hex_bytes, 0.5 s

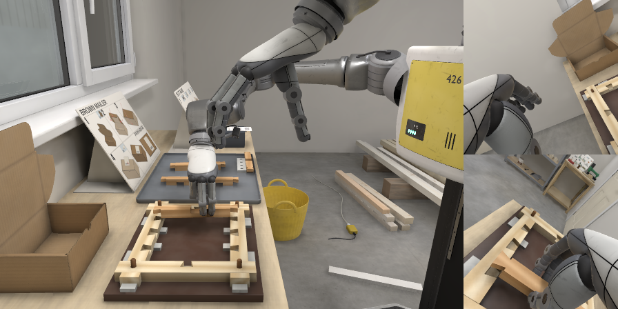R -56 376 752, -1 100 -1, 1 -1 -100, 18, tips 16 34 134, 26 69 135, 7 69 135, -11 46 60. L 41 118 462, 0 100 0, 98 0 22, 104, tips 9 10 133, 25 -112 135, 6 -113 135, -11 -113 131. Base. Camera 448, 0 31 95, 100 -1 0

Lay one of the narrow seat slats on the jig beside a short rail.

7F97EA80A80A7F7800F6F800800800800800800800800800800800800800800800800800800000800800800800800800800800800800800800800800800
